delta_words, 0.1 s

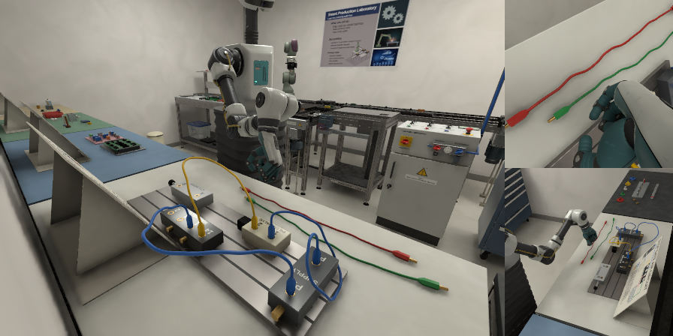R 7 291 645, -63 78 -2, 70 55 -46, 12, tips 18 28 106, 17 66 107, 6 44 74, -10 40 66, -21 39 60. Base. Camera 385, 0 38 92, 100 0 0

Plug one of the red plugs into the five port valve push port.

R right 2 tipaway 0 open 1i500500500m500500500r500500500l500500500 B481497450
